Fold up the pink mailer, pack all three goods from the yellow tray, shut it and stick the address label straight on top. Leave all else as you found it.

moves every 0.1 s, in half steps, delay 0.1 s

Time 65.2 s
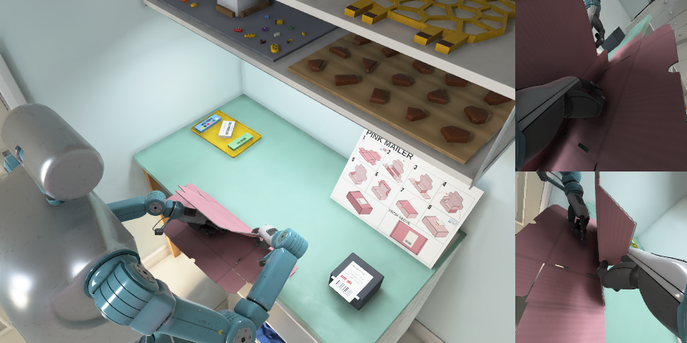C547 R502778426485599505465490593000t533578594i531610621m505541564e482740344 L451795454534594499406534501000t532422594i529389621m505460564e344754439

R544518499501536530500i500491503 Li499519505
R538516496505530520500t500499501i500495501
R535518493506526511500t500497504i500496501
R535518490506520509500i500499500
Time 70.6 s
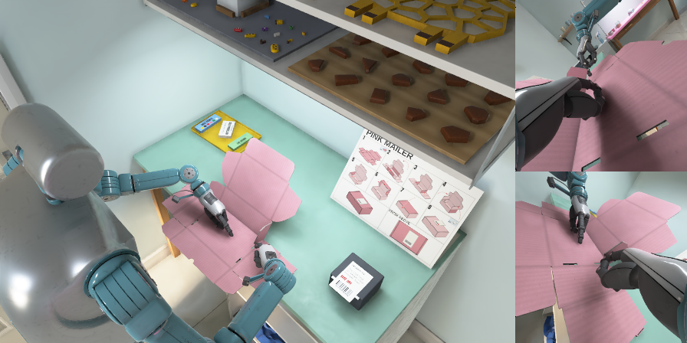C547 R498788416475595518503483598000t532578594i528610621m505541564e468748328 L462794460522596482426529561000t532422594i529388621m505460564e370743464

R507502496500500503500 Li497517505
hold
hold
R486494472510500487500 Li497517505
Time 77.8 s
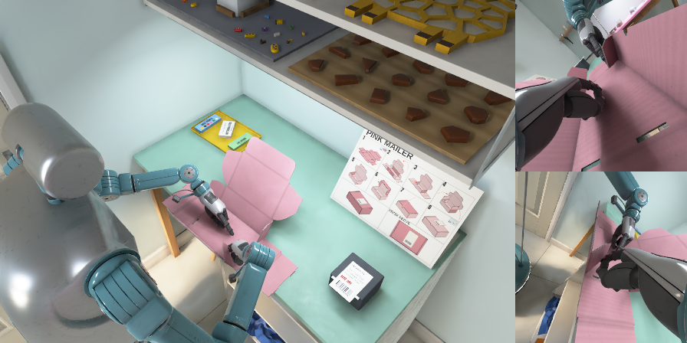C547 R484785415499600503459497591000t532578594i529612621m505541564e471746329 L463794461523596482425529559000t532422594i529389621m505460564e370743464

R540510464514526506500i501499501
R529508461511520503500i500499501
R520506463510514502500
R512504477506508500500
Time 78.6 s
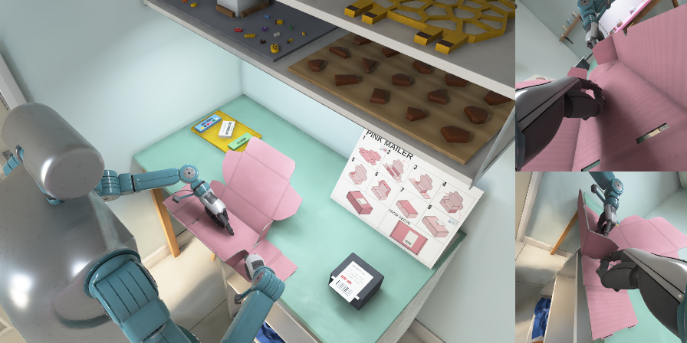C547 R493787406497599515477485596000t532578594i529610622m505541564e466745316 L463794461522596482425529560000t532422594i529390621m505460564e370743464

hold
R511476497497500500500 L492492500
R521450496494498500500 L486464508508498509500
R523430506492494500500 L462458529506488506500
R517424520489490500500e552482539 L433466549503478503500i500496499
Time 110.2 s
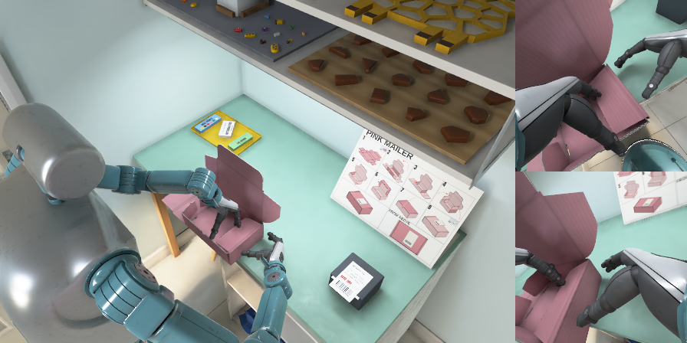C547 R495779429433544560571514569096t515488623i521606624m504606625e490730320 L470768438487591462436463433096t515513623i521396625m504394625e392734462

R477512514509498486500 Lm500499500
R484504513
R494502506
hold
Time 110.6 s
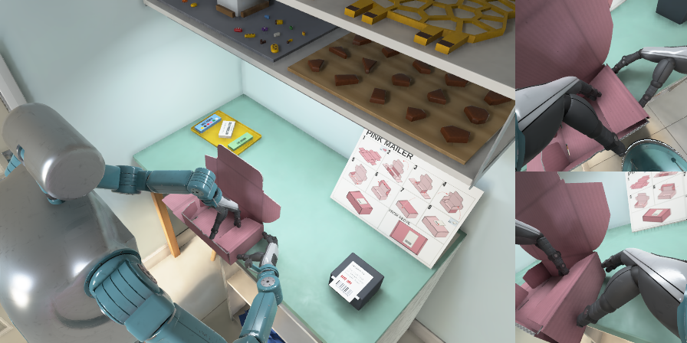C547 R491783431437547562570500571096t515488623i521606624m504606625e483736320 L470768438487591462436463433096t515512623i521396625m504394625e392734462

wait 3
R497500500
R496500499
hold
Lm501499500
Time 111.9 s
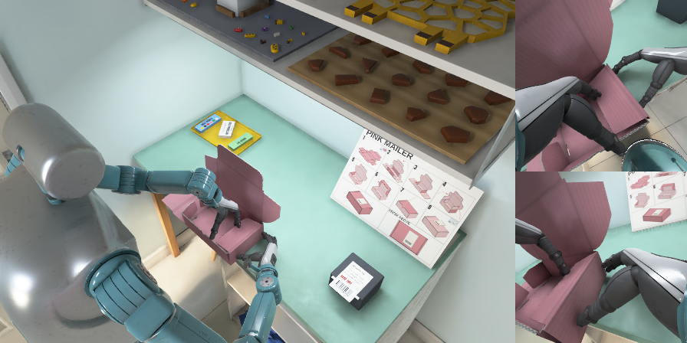C547 R491783431437547562571500571096t515488623i521606624m504606625e483736320 L470769438487591462436463433096t515512623i521396625m504394625e392734462

Ri501498500 L512544477
Ri501497500 L514536480i501499500m500501500
L514522483
Ri500496501 L514510483
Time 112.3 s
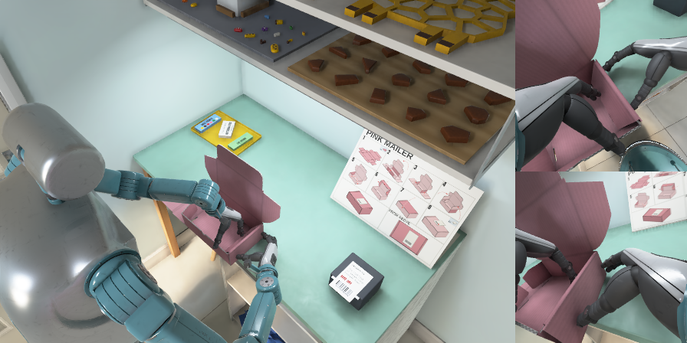C547 R491783431437547562571500571096t515488623i521605624m504606625e483736320 L472777433487591462436463433096t515512623i520395624m504393625e393736457

Ri500493502 L516502485e516488496
Ri500491503 L517498486e518484502
Ri500491503 L519494485t501498501i502500500e518484502
Ri500491502 L519494482e520486497
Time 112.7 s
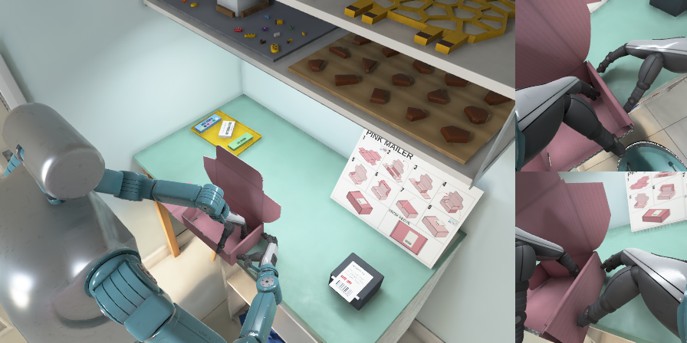C547 R492783431438547562571500571096t515488623i521601625m504606625e483736320 L475778431486591462436462433096t514514622i518394624m504394625e396734456

Ri500493501 L521492479i504500500e520484497
Ri501494501 L521492479t501497501i506500501e520484497
Ri501493502 L523490478t502497501i508500501e518484496
Rt503502501i502492502 L519496479i510501501m501500500e514486497
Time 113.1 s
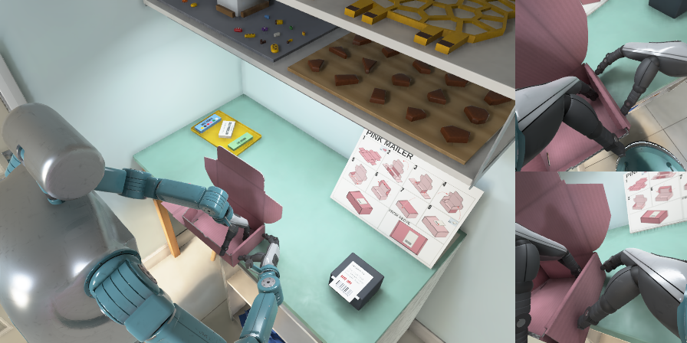C547 R493782430438547563571500570096t513486622i520599625m504606625e483736319 L478778428486591462438462431096t515513623i514394623m503394625e400731456

Rt504503501 L513504485i511501501e506492503
Ri502493501 L506510492i511502501e500496508
Rt505503501i503493501 L501514496i512502501e497498511
L499518499i512501501e494498511
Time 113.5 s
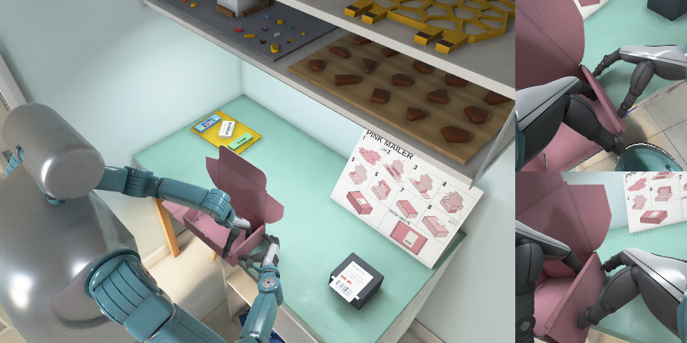C547 R493782430438547563571500570096t513486622i520599626m504606625e483736319 L479778427487592463438463431096t516513623i515394623m503394625e402729456

Rt505504501i503491502 L497520500i513502501e493498513
Rt505504501i502490502 L496520499t499496501e493498513
Rt506505501i502489502 L494518500t498495501i513502500e493498513
L496518499494506500500t497494502i512503501e494500508
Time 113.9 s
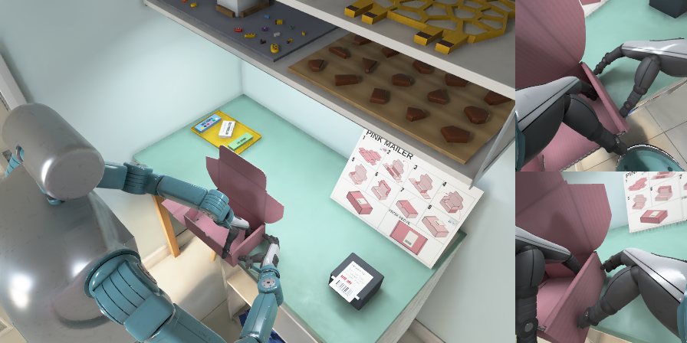C547 R493782430438547563571500570096t514487622i520600625m504606625e483736319 L478780428488592463438464431096t518515622i519395624m504394625e401728459

Lt495493502i511505502
Ri502489502 Lt494491502i509507502
Lt494489503i508508502
Rt505503500 Lt494488503i506509502
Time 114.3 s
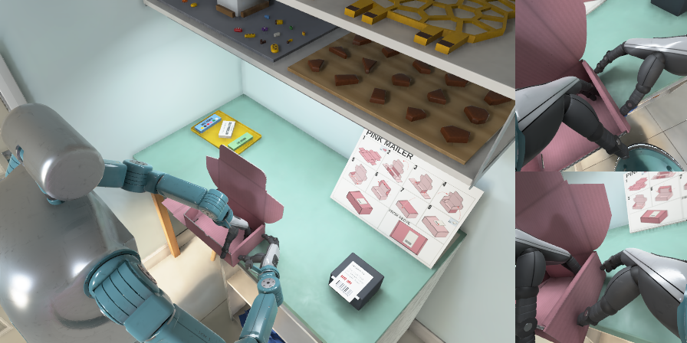C547 R493782430438547563571500570096t515489623i521599626m504606625e483736319 L478781429488592462438463431096t518517621i524396624m504394625e401727460

Ri502490502 Lt494489503i505510503
Lt493487503i505512503
Rt505503501 L500506492t493486503i504513503
Ri502492502 L503502489t493485503i503513503
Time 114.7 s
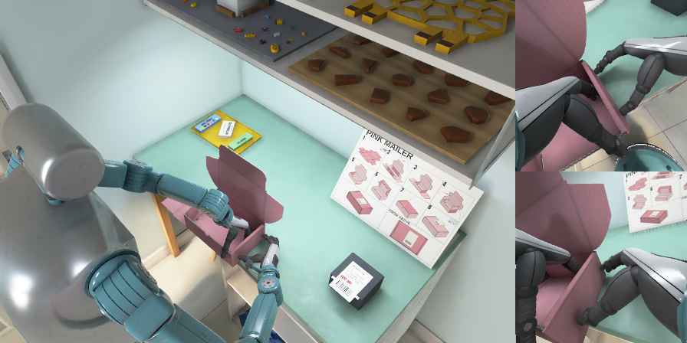C547 R493782430438547563571500570096t516490622i521598626m504606625e483736319 L478781429487591461438462431096t517516622i524397625m504394625e401727460

L509496489i503511502
Rt503502501i501495501 L511492489t496489502i502511502e511486503
Rt503502500i501496500 L513488487t498492502i503510502e514480506
Rt502502500i501497500 L514484486t500494501e513482504
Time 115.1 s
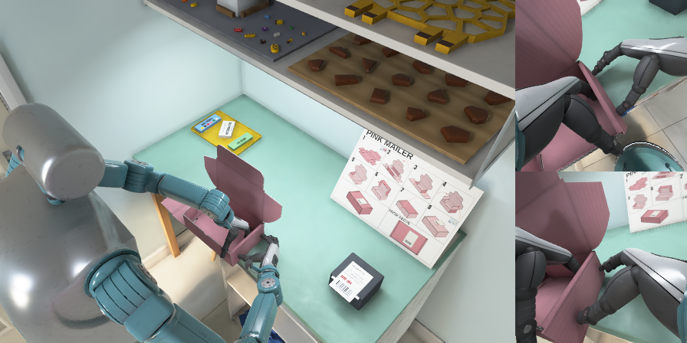C547 R492782430438547563571500570095t517490623i522595627m504606625e483736320 L478781428486591462438462431096t511511622i522401626m504394625e402726460

Ri501498500 L517482483t502496501i504509502e513482502
Rt503502500i500496501 L517480480t504496500e514482500
Rt502501500 L517476480t505498500e516480502
R483508508t500502500i500496501 L517476480t506498501i506508502e514480500
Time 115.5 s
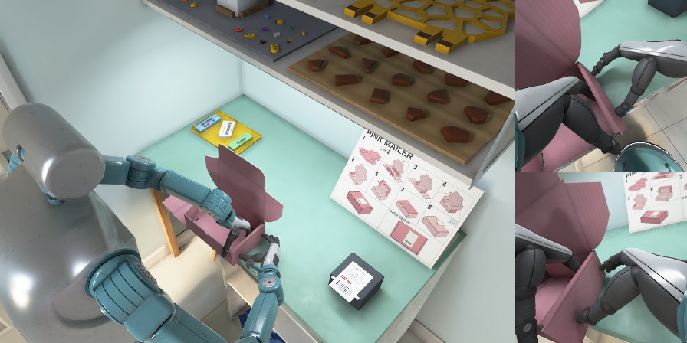C547 R493782430438547563571500570095t518491623i522596626m504606625e484736319 L479779427486591462439461431096t509509623i520401626m504394625e404722461

Ri500498500 L516486482t503499501e511484500
Rt499502500 L511496483t505499501i507506501e507490501
Rt500502500i501498500 L509502486i508506501e504492504
Ri501497501 L506504489i508505501e503492506
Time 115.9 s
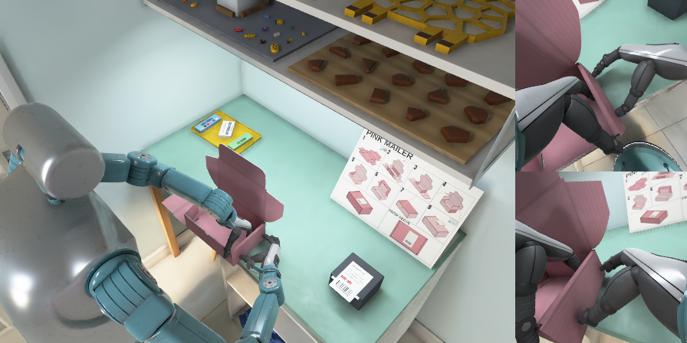C547 R493782430438547562571500570096t515491622i520597626m504606625e483736319 L480779427486591461439461431096t513510623i519403626m504394625e406720462

Ri502495501 L501504493t503498500i508506501
L499506496i508505501
Rt506500501i503496501 L497508500i508505501
Ri504495501 L494510500
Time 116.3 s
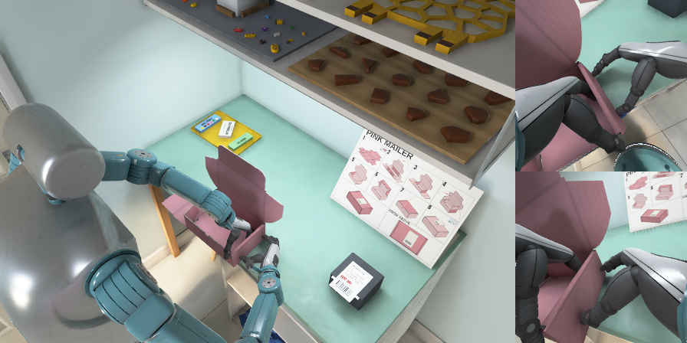C547 R493783430438548562571500570095t512492622i519598626m504606625e483736319 L479781427487591462438462431096t518509623i521403626m504394625e405720463

Rt507500501 L493512501
L491514503t496498501
Rt507500500i504496501 L496514501t495497501
Lt493496501i504504501
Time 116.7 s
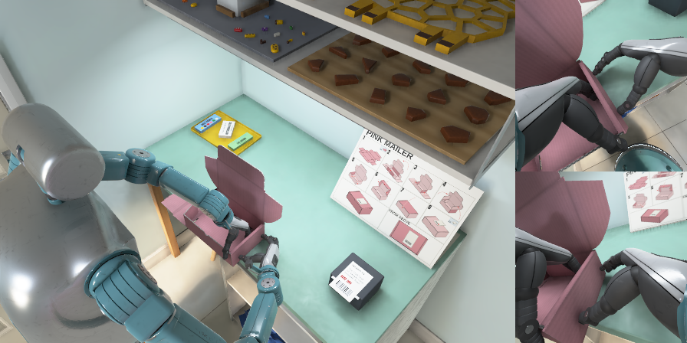C547 R492783430438547563571500570095t515491623i520597626m504606625e483736320 L478782428488591462437463432096t521511622i523404626m504394625e403720465

Lt493495501i503504501
Lt492494501
Ri502496501 L499512499t492494501i502504501
Rt504500500 L499512499t492494500
Lt491495500i502504500
Rt503501500i502495501 L499516499t492495500i502504500
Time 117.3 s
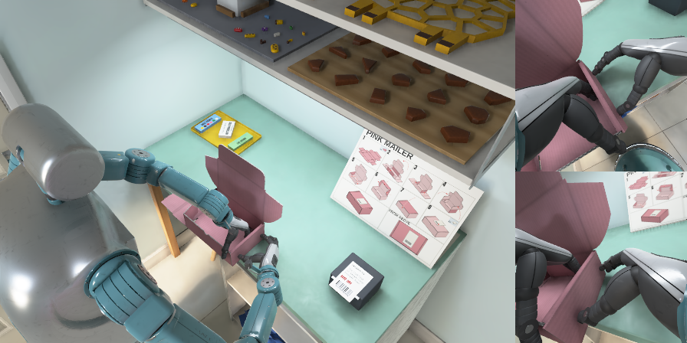C547 R492783430438547563571500570095t517491622i521596626m504606625e483736320 L478782428487591461437462432096t517511622i523403627m504394625e403720465

R494494503501498501500i502496501 L499518499i501503500m500499500
R504482496504496504500 Lt493496501
R510466493507496507500 Li501503501
R510448496508498509500t498498501i501499500 Lt493495501
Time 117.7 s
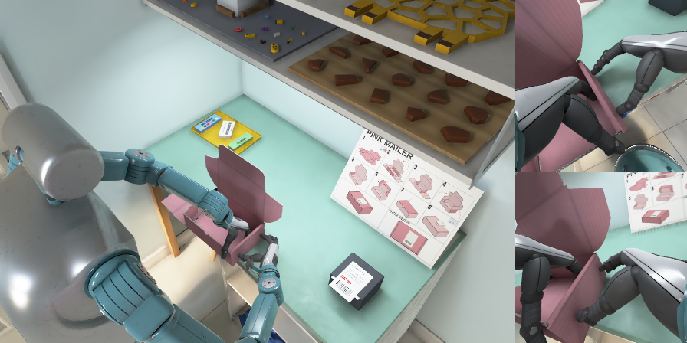C547 R492780430436545563570500571093t519492622i522594627m504606625e483736319 L478782428488592462437463432096t515512622i522404626m504394625e403720465

R501440504510498510500t497496501i499506499 Li501504501
R490446515510498510500t496496500i498511497 Lm500499501
R480464522507500507500t498498500i498511497 Lt496494501
R476486527i499507498
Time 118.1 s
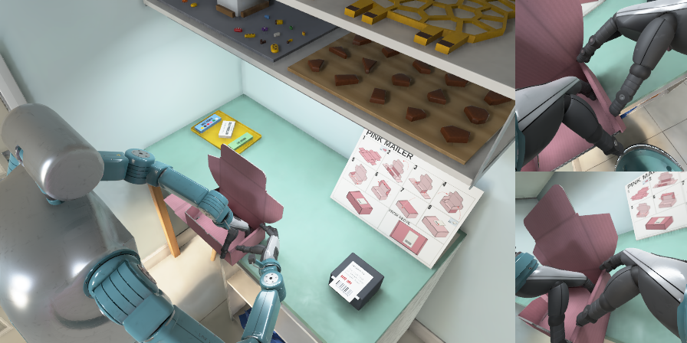C547 R491768431433537565570500572096t516488623i522600626m504606625e485734317 L478782428488592462436463432096t513512622i522404626m504393625e403720465

R477504525e504500516 Lt497495500i501504501m501500501
R487516515 Lt498495500i500504501m501501501
R497522506
R500526503 Lt496495501
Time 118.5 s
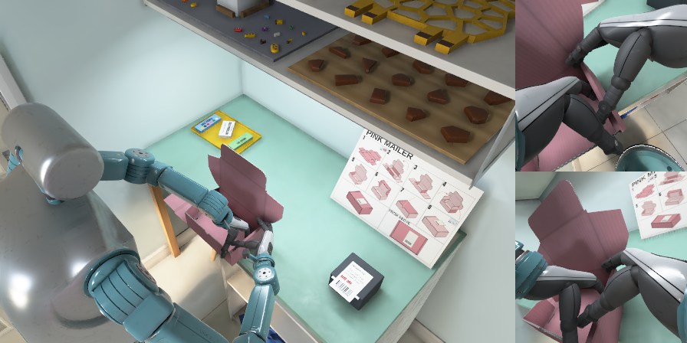C547 R487769435433535565570500572096t515488623i521606624m505606625e485734319 L478782428488592462436463432096t513510622i521405627m504393625e403720465

R500528500
Rm497500501 Lt497496501i500501500
Lt499496501i501500500
Li500499500
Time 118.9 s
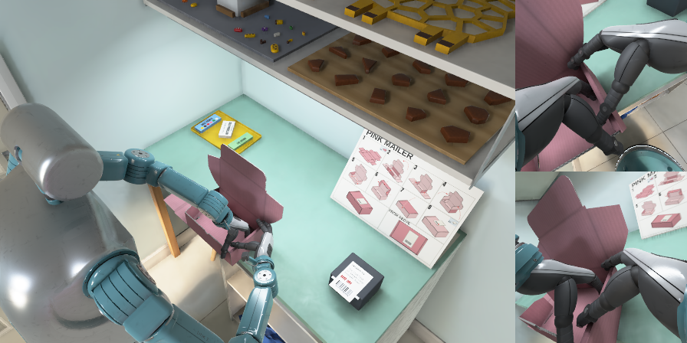C547 R487771435434535566570497572096t516488623i522606624m510607625e482737320 L478782428488592462436464432096t513511622i521406627m504393625e403720464

Rm493499501 Lt499496501
Lt499496501i500499500m501502502
Rt499500500m492499501 Lt499496501
Rm491499501 Li501499499
Rm491499500 Lt499496500i501498499
Rm490498500 Li501497499m501503501
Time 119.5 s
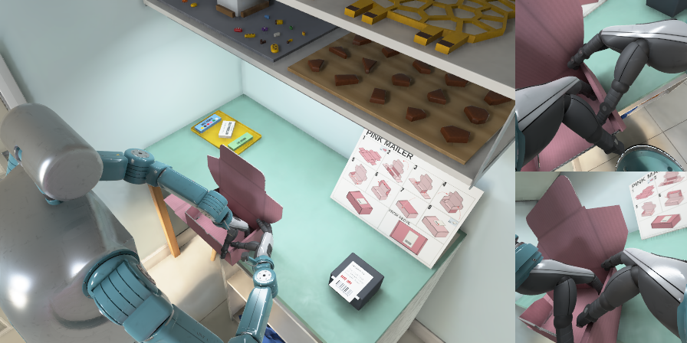C547 R487771435434535566570497571096t516488623i522606624m509607625e482737320 L478782428488592462436464432096t515511623i521405627m504392626e403720465

Rm490498500 Lt499497500
Rm489498500 Lt500498500
Li500499500m501502500
Rm489499500
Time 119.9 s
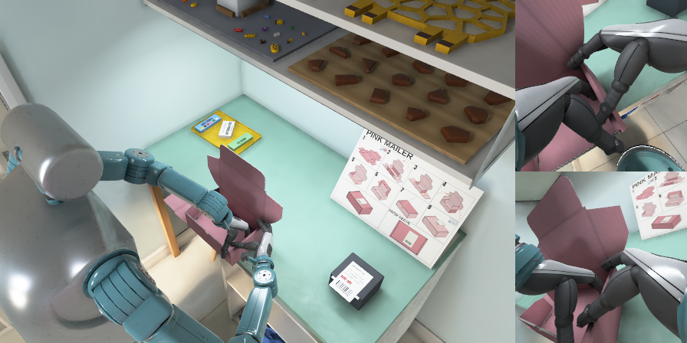C547 R487770435434535566570496572096t515488623i521606624m507606625e482737320 L478782428488592462436464432096t516510622i521403626m504394626e403720465

Rm488499500 Li500501500
Rm488499500
Rm488499500 Lt498498501
Li500499500
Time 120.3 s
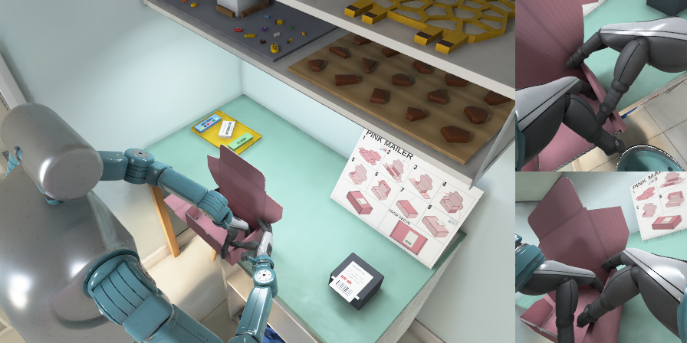C547 R487770436434535566570496572096t515488623i521606624m505606625e482737320 L478782428488592462436464432096t516510622i521403626m504394625e403720465

Rm489499500 Li500494499
Rm489499500 Li500492499
Li500493499
Li500496499m500502502
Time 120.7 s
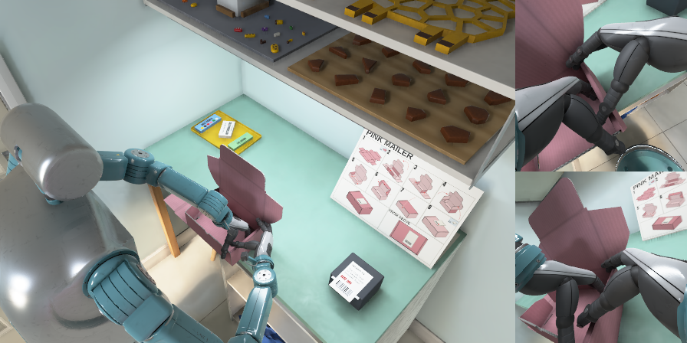C547 R487770436434535566570495572096t515488623i521606624m504606625e482737320 L478782428488592462436464433096t516511622i521398625m504393625e403720465

hold
R503522497
Lt498496500
Rm490499500
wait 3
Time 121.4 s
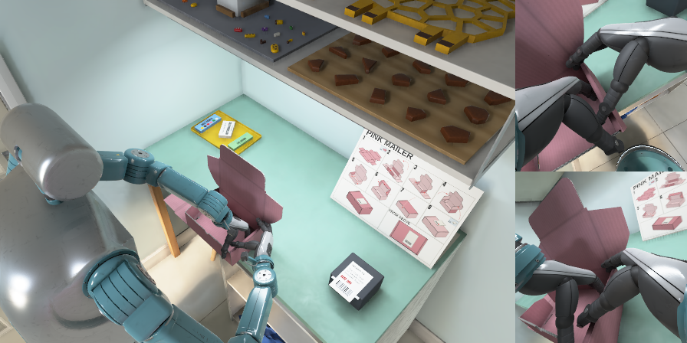C547 R487770436434535566570495572096t515488623i521606624m504606625e482737321 L478782428488592462436464432096t515509622i521395624m504394626e403720465

Rm490500500
R503518497 L496516501m500501500
R499496493 L486502511500504506500
R497470486 L470486524504506510500
R512462472 L454476539506506511500
R532464455m499498500 L443476545507506510500t500502501m500499500
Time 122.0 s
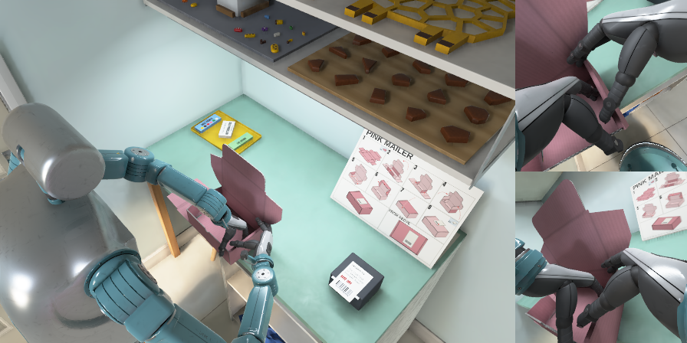C547 R487767434434536566570498572096t515488623i521606624m496607625e485734318 L475781431484592464435463433096t514508622i521395624m504395626e402720467

R551480441m507500500 L437488550507506510500t501504501e461486549
R563496438499498501500m509500500 L437500553507506510500t501504501e457486548
R561518448489488494500 L446506548506504509500t501502500
R555530465479476487500m504500500 L457508536504504507500t501501500
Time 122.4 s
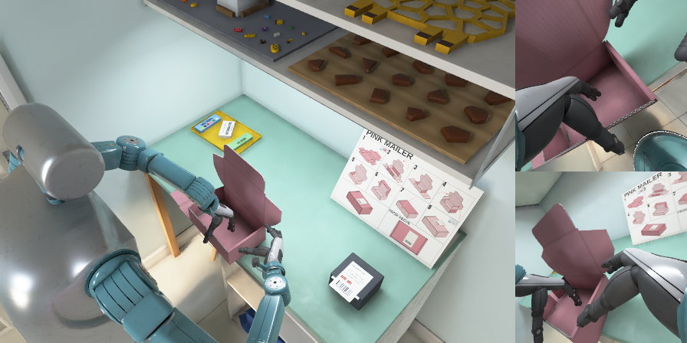C547 R496762423433536565570500572096t515488623i521606624m500606626e486729310 L461778441477593470435463434096t514511623i521395624m504394626e394717477

R561512496480472488500 L474516522
R563484525485474493500 L487524513
R552468536490480496500 L496528504501500501500
R538466530494486500500 L497528500
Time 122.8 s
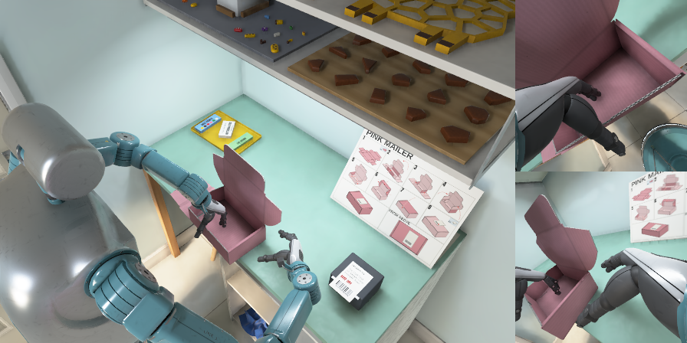C547 R509764421426548547555505583096t515488623i521606624m504606626e494725319 L455781447474592472435462434096t515512623i521395624m504394626e388717481

R521480519 L497520497
R508494509500498500500 Lm500497500
Lm500496500
Lm500495500
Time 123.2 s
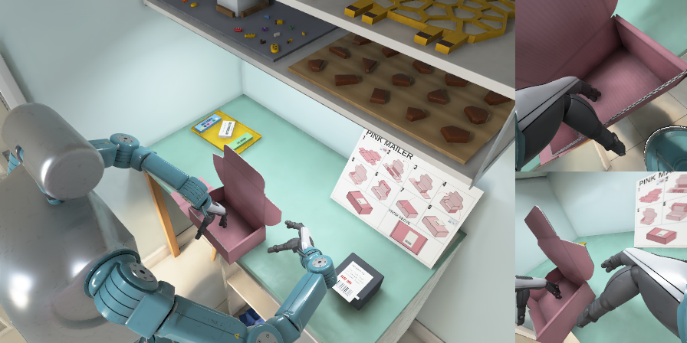C547 R514760425423549540550507586096t515488623i521606624m504606626e497723328 L455783447475593475435464433096t515512623i521395624m504397625e388718480

Lm500494500
Re496508501
Re484522507 Lm500493501
Re476534512 Lm501493501
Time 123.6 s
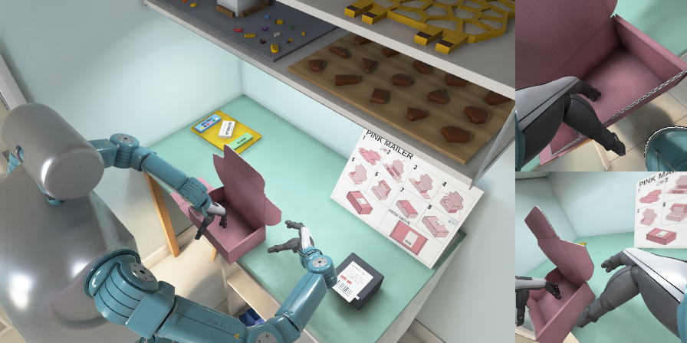C547 R514760425423549541550507586096t515488623i521606624m504606626e497724328 L455783447475594475434465433096t515512623i521395624m504397625e388719480

Re473538518 Lm501492501
Re471538522 Lm501491500
Re470536527
Re470534529 Lm501490499
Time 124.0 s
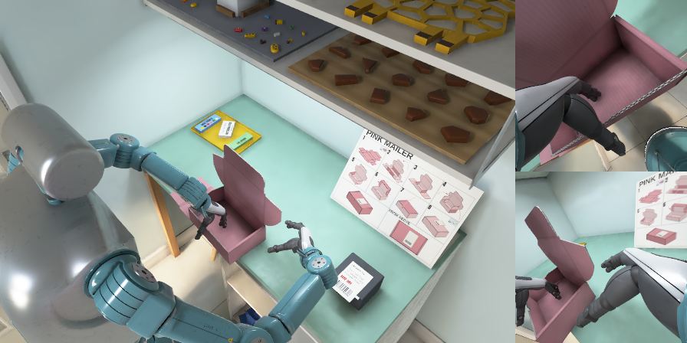C547 R514760425423549541550507586096t515488623i521606624m504606626e491731331 L455783447475594475434465433096t515512623i521395624m504396626e388718480

Re469532534
Re470530538 Lm501489499
Re468526542
Re473520544 Lm501488499
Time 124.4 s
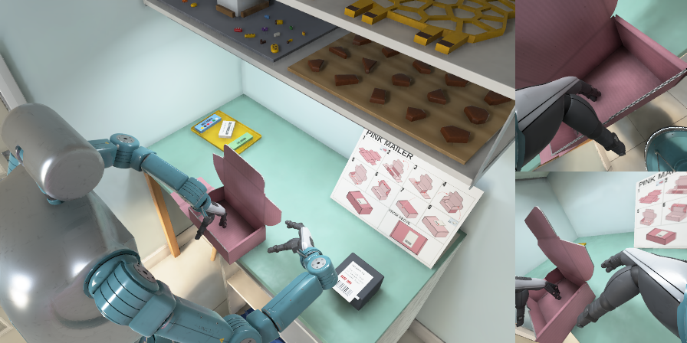C547 R514760424423549541550507586096t515488623i521606624m504606626e484738338 L455783447475594475435465433096t515512623i521395624m504396626e388719480

hold
hold
Lm501487498
hold
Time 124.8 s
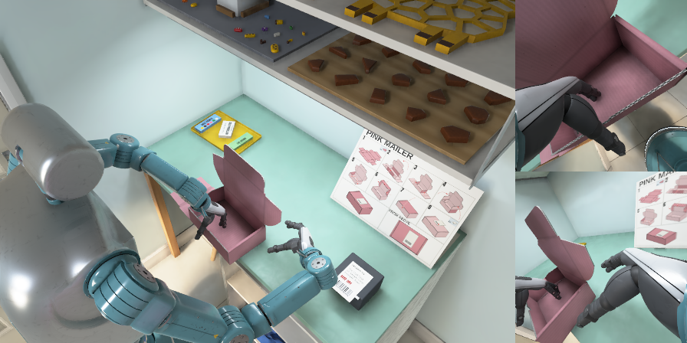C547 R514760424423549541550507586096t515488623i521606624m504606626e481741344 L455783447475594475435465433096t515512623i521395624m504396626e388718480

Lm501487498
R493502504500502500500 Lm501486498
R467502515499510499500e462526493
R442504521499516499500e435542482
R428504509500520500500 Lm501485498
